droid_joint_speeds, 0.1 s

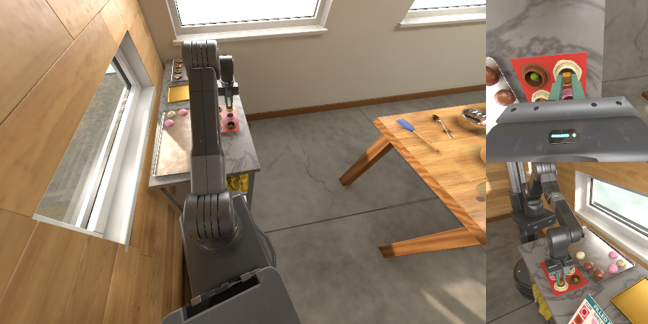R joints 17 68 42 0 70 -1, 717 -265 56, 0 0 -100, -27 -96 0, 16. Torso joints 462. Base. Camera -101 -28 692, 52 -21 -83, -37 -93 0

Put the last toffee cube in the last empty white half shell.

[0.01, 0.01, 0.00, 0.00, -0.02, -0.01, 0.87, 0.000, 0.000, 0.000, 0.00]
